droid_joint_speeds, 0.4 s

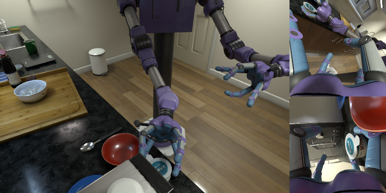R joints 53 -15 23 -90 -31 -33, 969 -117 81, 95 -21 -21, 1 72 -69, 137, tips 0 -78 179, 78 0 179, 0 78 179, -78 0 179. L joints 34 22 71 135 -119 146, 670 206 189, 8 -96 -28, 2 -27 96, 60, tips 0 40 179, 144 0 160, 0 -39 179, -144 0 159. Camera 1368 -166 644, -81 1 -58, 3 100 -2

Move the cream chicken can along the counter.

[0.00, 0.00, 0.00, 0.00, 0.00, 0.00, 0.40, 0.000, 0.011, -0.001, -0.023, 0.000, -0.002, 0.000, -0.022, -0.002, 0.022, 0.000, -0.002, 0.00, 0.00, 0.00, 0.00, 0.00, 0.00, 0.69, 0.000, 0.000, 0.000, 0.000, 0.000, 0.000, 0.000, 0.000, 0.000, 0.000, 0.000, 0.000]
